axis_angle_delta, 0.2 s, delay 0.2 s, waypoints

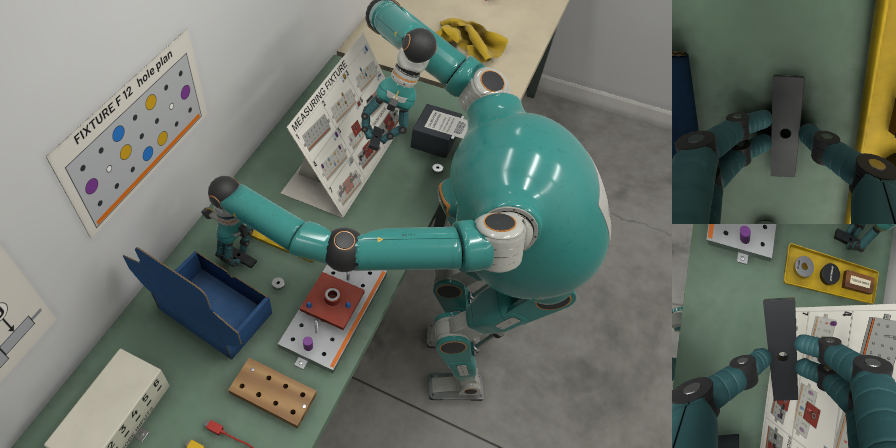R 350 -43 255, 34 24 -91, 94 -19 29, 19, tips 0 -19 145, 12 17 146, -12 17 146. L 682 160 17, 1 0 -100, -47 -88 -1, 22, tips 0 21 146, 12 -18 147, -12 -18 147. Base. Camera 357 1015 1272, 5 -61 -79, -100 -8 -1

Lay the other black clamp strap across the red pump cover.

right position: 0.1 0.0 0.1; gripper: 0.5; thumb: 0.0 0.9 -0.4; index: 0.0 -0.8 -0.3; middle: 0.0 -0.8 -0.3
left position: 0.0 0.1 0.7; rotation: 0.96 0.17 0.23 0.3; gripper: 0.5; thumb: 0.0 -1.2 -0.5; index: 0.0 0.9 -0.3; middle: 0.0 0.8 -0.3
base: 0.0 0.0 0.0
